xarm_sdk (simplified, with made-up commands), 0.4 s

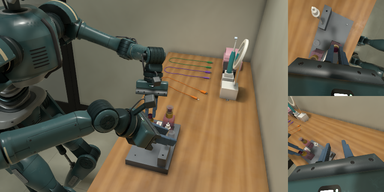R 585 -217 208, 68 48 -56, 58 -82 1, 37. L 501 -16 129, 3 -34 -94, -100 -7 0, 15. Base. Camera 625 -741 662, -17 83 -53, 98 21 2
right.set_servo_cartesian([585.0, -216.7, 208.0, 179.2, -56.2, 35.9])
right.set_gripper_position(285)
left.set_servo_cartesian([501.3, -15.9, 128.7, -179.8, -19.7, -85.9])
left.set_gripper_position(116)
base.move(0.0, 0.0, 0.0)

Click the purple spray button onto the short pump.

right.set_servo_cartesian([585.0, -216.7, 207.9, 179.2, -56.2, 35.9])
left.set_servo_cartesian([501.1, -16.1, 121.3, -179.8, -19.7, -85.8])
left.set_gripper_position(74)
base.move(-0.1, -0.2, 0.0)
